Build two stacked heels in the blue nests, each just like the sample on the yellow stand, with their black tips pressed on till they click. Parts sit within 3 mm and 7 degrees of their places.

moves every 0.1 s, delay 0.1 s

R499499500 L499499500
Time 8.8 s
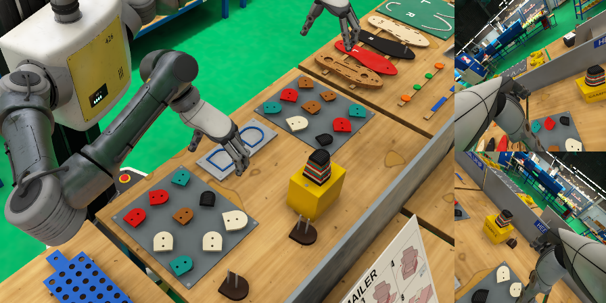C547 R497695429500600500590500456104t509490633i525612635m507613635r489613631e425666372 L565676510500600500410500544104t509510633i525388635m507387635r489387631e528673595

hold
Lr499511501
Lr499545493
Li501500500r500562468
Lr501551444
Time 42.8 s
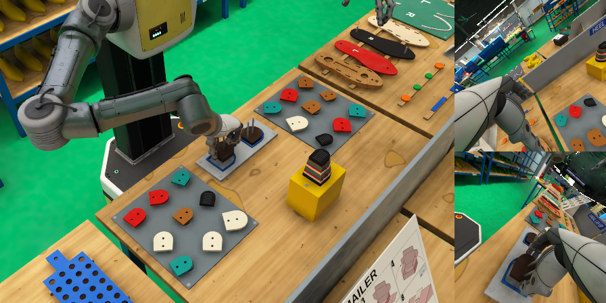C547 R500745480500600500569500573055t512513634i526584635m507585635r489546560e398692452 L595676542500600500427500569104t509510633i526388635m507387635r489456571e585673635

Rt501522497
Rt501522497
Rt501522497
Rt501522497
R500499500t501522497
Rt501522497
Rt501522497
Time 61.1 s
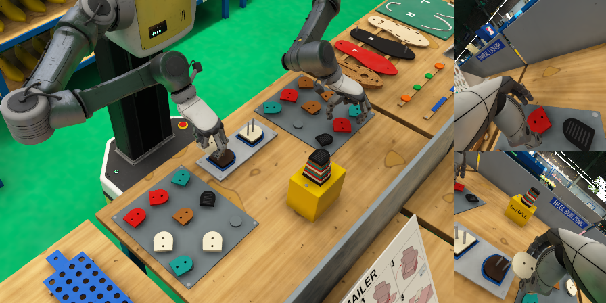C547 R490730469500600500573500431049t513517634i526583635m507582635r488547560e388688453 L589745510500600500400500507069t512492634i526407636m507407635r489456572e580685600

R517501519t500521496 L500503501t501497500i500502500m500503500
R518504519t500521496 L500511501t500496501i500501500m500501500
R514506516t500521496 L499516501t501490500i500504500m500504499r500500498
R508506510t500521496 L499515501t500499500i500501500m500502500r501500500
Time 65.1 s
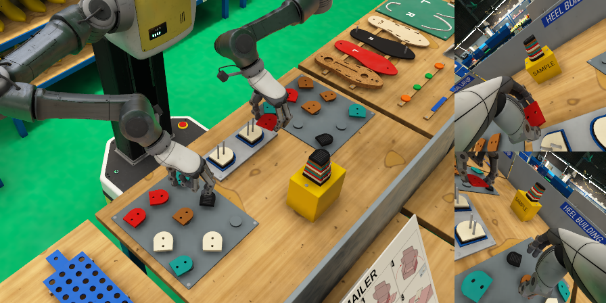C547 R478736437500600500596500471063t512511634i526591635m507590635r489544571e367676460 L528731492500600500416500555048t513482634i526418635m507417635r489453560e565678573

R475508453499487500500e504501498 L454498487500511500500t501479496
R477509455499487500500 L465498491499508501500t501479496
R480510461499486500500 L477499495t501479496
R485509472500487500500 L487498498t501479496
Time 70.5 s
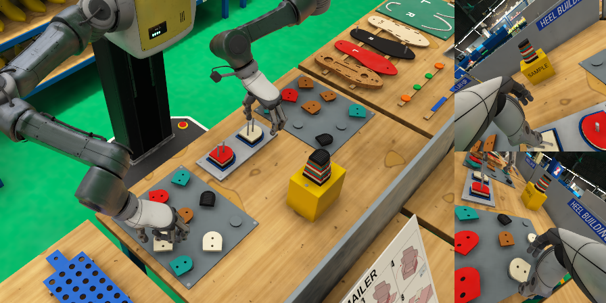C547 R463745409500600500600500506063t512511634i526591635m507590635r489544571e371680458 L528731492499600500416500554067t512491634i526408636m507408635r489457571e564678572

L551506525500494499500e522502535
L550508525501493500500
L550506524500493500500
L550507524500493500500
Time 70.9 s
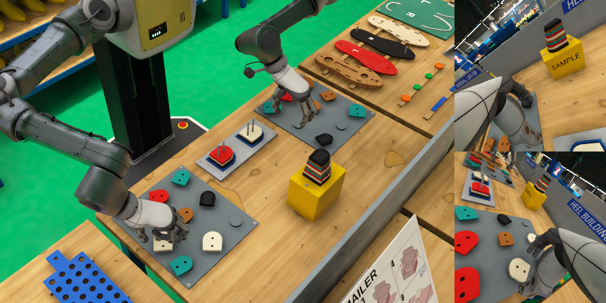C547 R463745408500600500600500506063t512511634i526591635m507590635r489544571e371681458 L550734501500600500411500546067t512491634i526408636m507408635r489457571e574679587

L551507524500494500500e515503535
L551507524500494499500e513502533
L551507525500493499500e511502532
L550507525500493500500e509503530
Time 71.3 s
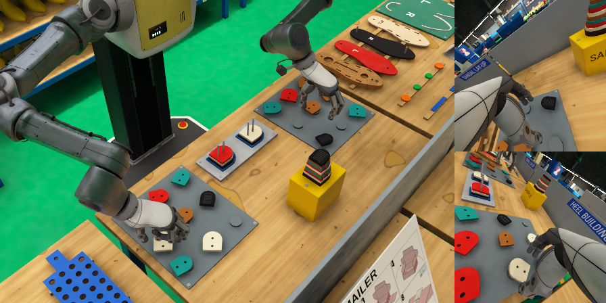C547 R463745409500600500600500506063t512511634i526591635m507590635r489544571e371680458 L571737511500600500407500538067t512491634i526408636m507408635r489457571e581680602

L551507525500493500500e507503529
L551507524500493499500e505502525
L548508524500493499500e505502523
L542508520500494500500
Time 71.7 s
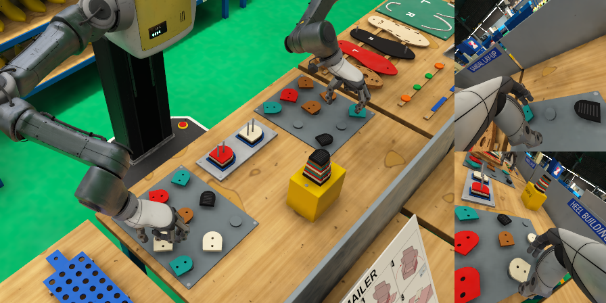C547 R463745409500600500600500506063t512511634i526591635m507590635r489544571e371680458 L589740519500600500404500529067t512491634i526408636m507408635r489457571e584681615

L533509516500494500500
L519509510499493499500
L508507505499494499500
L502504502
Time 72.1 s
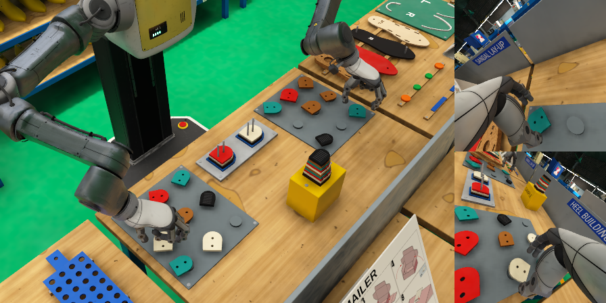C547 R463745408500600500600500506063t512511634i526591635m507590635r489544571e371680458 L603744526500600500402500519067t512491634i526408636m507408635r489456571e585682621

hold
hold
L499508502m500501500
L499516502500499500500t501497500i500503500m500503500
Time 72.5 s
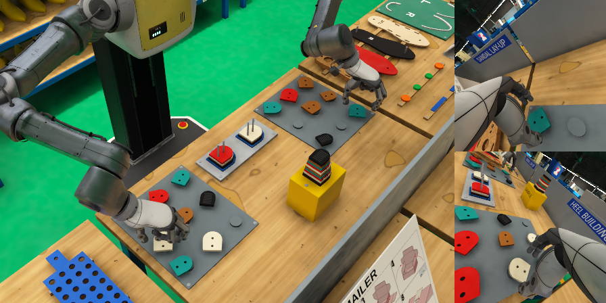C547 R463745408500600500600500506063t512511634i526591635m507590635r489544571e371680458 L604745526500600500402500518067t512491634i526408636m507408635r489456571e584683620

L499518502t500497500i500501500m500502500
L500513501t500491500i500504500m500504500r500500498
L500508502t500499500i500502500r500500501
L500504502t500498500i500504500m500505500r500500501
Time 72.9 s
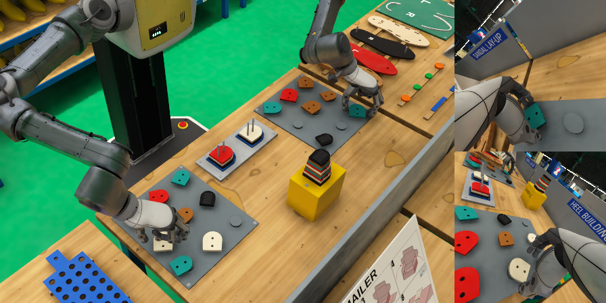C547 R463745408500600500600500506063t512511634i526591635m507590635r489544571e371681458 L604752526500600500401500517058t513485634i526411636m507411636r489456570e584687620

Lt501496500i500505500m500505500
L500500501t501496500i500505500m500505500
Lt501496500i500505500m500505500
Lt500501500i500505500m500501500
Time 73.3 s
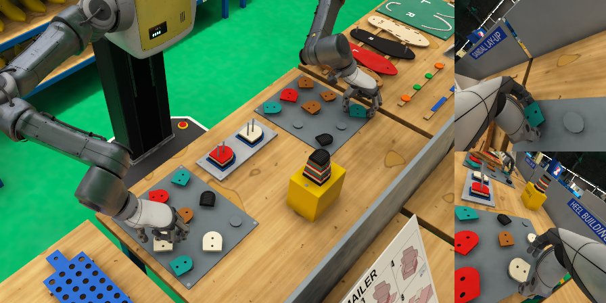C547 R463745408500600500600500506063t512511634i526591635m507590635r489544571e371680458 L604753526500600500401500517050t513483634i526416636m507417636r489456571e584688620

Li500506500
Lt500498500i500501500m500502500
Lt501488498i500503499m500506498r500500498
Lt502480497i499506499m500509498r500500497
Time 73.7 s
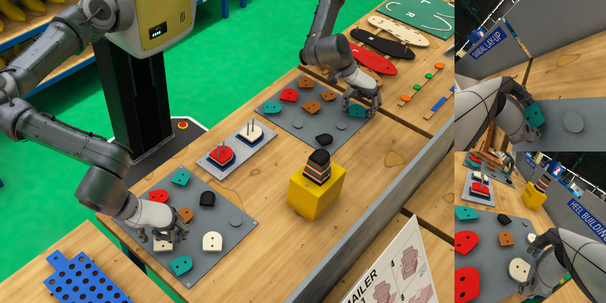C547 R463745408500600500600500506063t512511634i526591635m507590635r489544571e371680458 L604753526500600500401500517049t513484634i526419636m507418636r489456571e584688620

L499498501t502478496i499509498m500510497r500500497
L499493501500501500500t501480496i499510498r500500497
L498487501t501479496i499511498m499512497r500500497e500492499
L490480497t501479496r500500497e500488493
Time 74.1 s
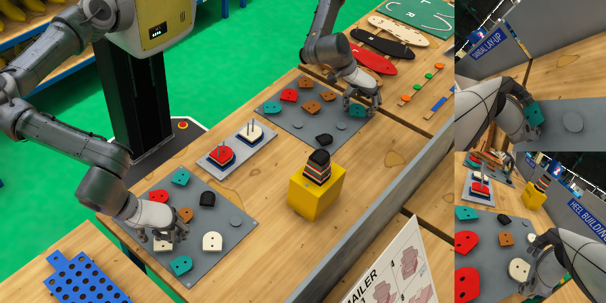C547 R463745408500600500600500506063t512511634i526591635m507590635r489544571e371681458 L603751526500600500402500518046t513481634i526420635m507419635r489456567e584688620

L478477492500501500500t501479496r500499497e499489487
L464480486500504500500t501479496r500499497e498492482
L456483482500507500500t501479496r500499497
L451489481500509500500t501479496r500499497
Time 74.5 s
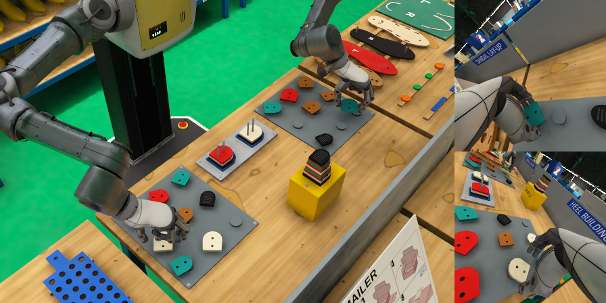C547 R463745408500600500600500506063t512511634i526591635m507590635r489544571e371680458 L593743521500600500402500521046t513482634i526420635m506419635r489455563e584683617

L450489480500509500500t501479496
L449489480500509501500t501479496m500511497r500499499e493497471
L449489480500509501500t501479496r500499499e492496469
Re503502499 L449489480500509501500t501479496e490496468
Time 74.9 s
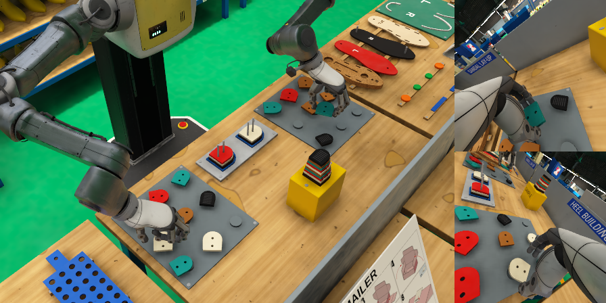C547 R463745408500600500600500506063t512511634i526591635m507590635r489544571e371680458 L572739513500600500406500534046t513482634i526420635m507419635r489454561e582682607

L450490481500508500500t501479496e489498467
L450489480500509500500t501479496e486496466
L450489480500509500500t501479496e486496466
L450489481500509501500t501479496e483495466
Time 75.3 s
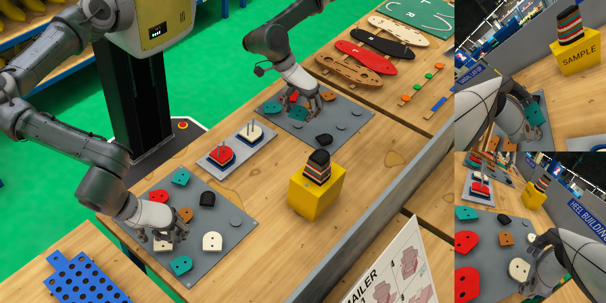C547 R463745408500600500600500506063t512511634i526591635m507590635r489544571e371680458 L551735504501600500411501545046t513482634i526420635m507419635r489454560e577680594

Re502506499 L450489481500509501500t501479496
L450491480500509501500t501479496
L450495480500508500500t501479496
L449496480500508500500t501479496
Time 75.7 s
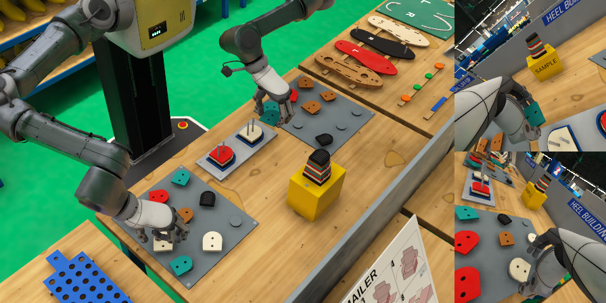C547 R463745408500600500600500506063t512511634i526591635m507590635r489544571e371681458 L530731495500600500417500556046t513482634i526420635m507419635r489454560e570678579

L450497481499509500500t501479496e475499468
L455498483499509501500t501479496e476497473
Re503501499 L463498486500508501500t501479496
L474499491500505500500t501479496
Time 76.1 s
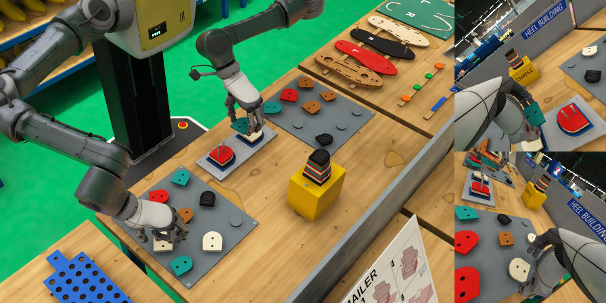C547 R463745408500600500600500506063t512511634i526591635m507590635r489544571e371681458 L511731487500600500425500566046t513482634i526420635m507419635r489454560e559677566

L485497495t501479496
L493500500t501479496
L498499501499500501500t501479496
L500499501t501479496
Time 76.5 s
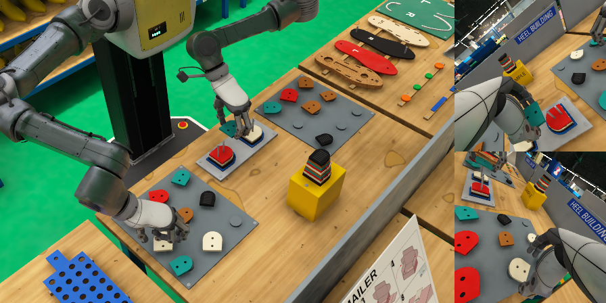C547 R463745408500600500600500506063t512511634i526591635m507590635r489544571e371680458 L505730485500600500427500568046t513482634i526420635m507419635r489454560e554677561

Lt501479496
Lt501479496
Lt501479496
Lt501479496
L501499502t501479496
Lt501479496
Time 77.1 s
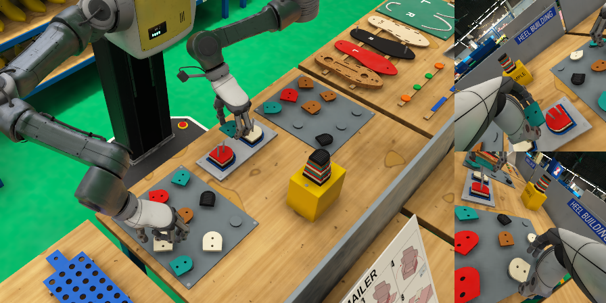C547 R463745408500600500600500506063t512511634i526591635m507590635r489544571e371680458 L505730485500600500427500568046t513482634i526420635m507419635r489454560e554677561

Lt501479496
Lt501479496
Lt501479496
L496499497t501479496
L488500490t501479496
L483501485500501500500t501479496
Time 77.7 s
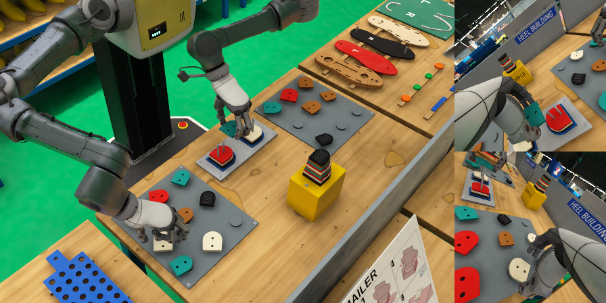C547 R463745408500600500600500506063t512511634i526591635m507590635r489544571e371680458 L505730484500600500427500568046t513482634i526420635m507419635r489454560e554677561

L483504485t500479496
L488505490t500479496
L494506496t500479496
L498505499t500479496
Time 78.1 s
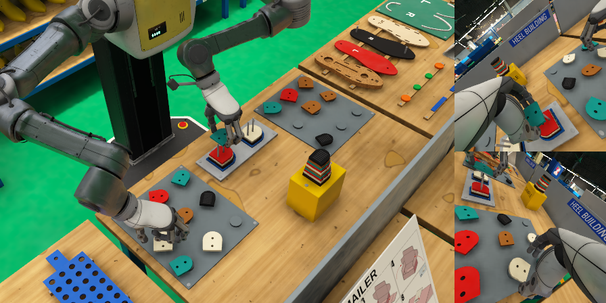C547 R463745408500600500600500506063t512511634i526591635m507590635r489544571e371680458 L498732478500600501427499569046t513482634i526420635m507419635r489454560e548678555

L499504501t500479496
L500504501t500479496
L500503502t500479496
L500503502t500479496
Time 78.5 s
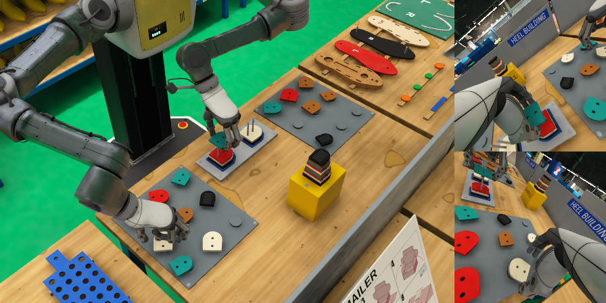C547 R463745408500600500600500506063t512511634i526591635m507590635r489544571e371680458 L498734477500600500427500569046t513482634i526420635m507419635r489454560e547680555

L500503502t500479496
Lt500479496
Lt500479496
Lt500479496
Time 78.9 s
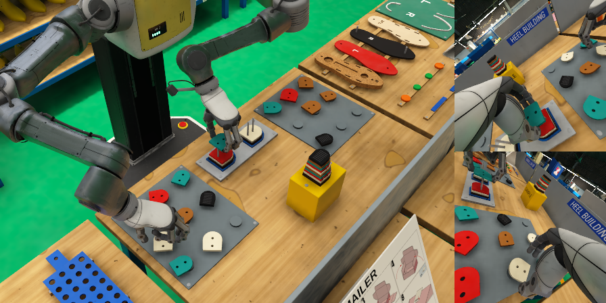C547 R463745408500600500600500506063t512511634i526591635m507590635r489544571e371680458 L498736478500600500427500569046t513482634i526420635m507419635r489454560e547681555

Lt500479496
Lt500479496
L500504501t500479496
L500514501t500479496
L500521501t500479496
L500523502t500479496
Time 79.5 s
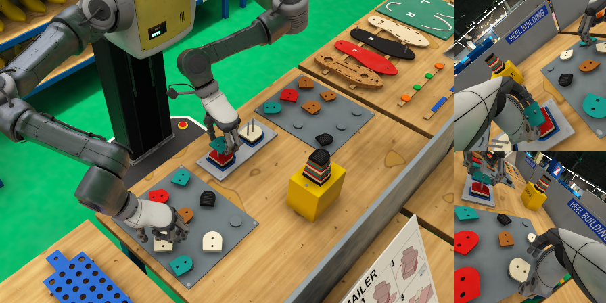C547 R463745408500600500600500506063t512511634i526591635m507590635r489544571e371680458 L498740478500600500427500569046t513482634i526420635m507419635r489454560e547683555

L500519502t500489499i499505500m500506499
L500511502t500501500i500501500m500501500e498505499
Li500499500m500499500
hold
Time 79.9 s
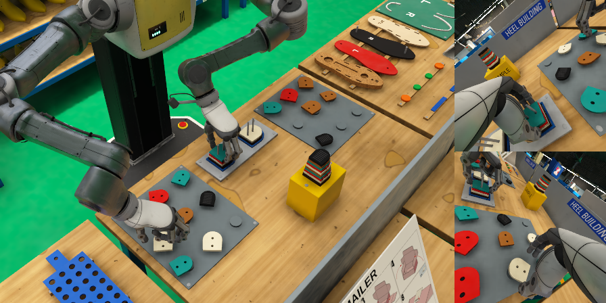C547 R463745408500600500600500506063t512511634i526591635m507590635r489544571e371680458 L498746478500600500427500569048t513484634i526419636m507418636r489454560e547687555

Lt500500499i500499500m500499500
L500499501t500501500i500499500m500499500
L500493501t499503500i500497500m500497500
L500482501t499506500i500492499m500493499r500502504
